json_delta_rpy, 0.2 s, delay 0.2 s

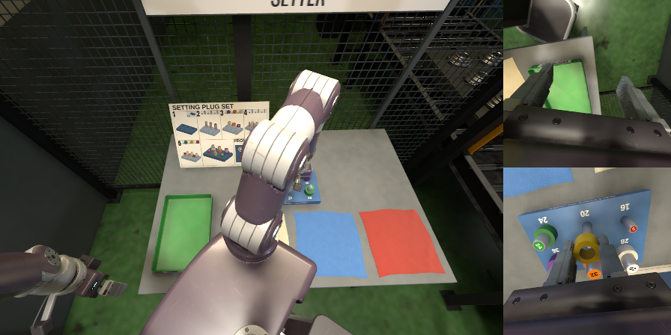R 71 -510 118, 0 -1 -100, 82 57 0, 35. L 331 96 262, 1 0 -100, 96 26 1, 94. Base. Head -57 57. Camera -22 -61 902, 29 -45 -84, -84 -54 0

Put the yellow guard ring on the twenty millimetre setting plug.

{"right": {"position": {"x": -0.3, "y": 0.0, "z": -4.5}, "grip": 0.26}}
